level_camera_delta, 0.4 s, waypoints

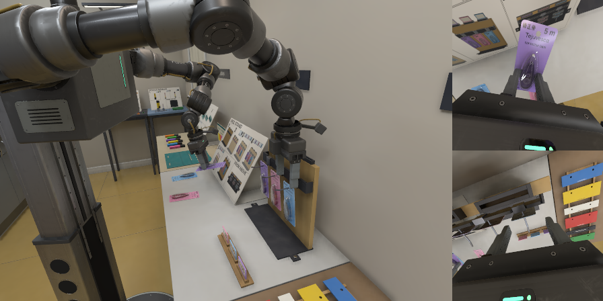R 152 303 590, 3 100 1, 23 0 -97, 72. L -113 411 952, 22 97 -6, -23 0 -97, 32. Base. Camera 543, -2 34 94, 100 5 0

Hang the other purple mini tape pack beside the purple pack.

R475438479501556531500 L566430413488552475495 B500500500
